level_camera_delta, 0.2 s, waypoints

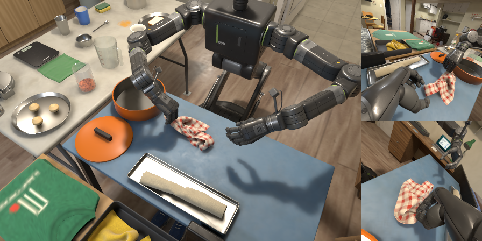R -44 856 754, 1 100 0, 92 -1 -39, 0, tips 16 36 124, 21 47 125, 5 47 124, -13 47 122, -27 49 110. L 202 780 636, -44 69 57, 79 0 61, 36, tips 15 -21 125, 21 -72 125, 4 -73 125, -12 -73 121, -28 -75 109. Base. Camera 1691, 0 76 65, 100 0 0

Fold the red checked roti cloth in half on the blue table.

R507473501498496502500t503529487i498484492m500493496r500500500l500500500 L500500500500500500499t500500499i500500500m500500500r500500500 B500500500
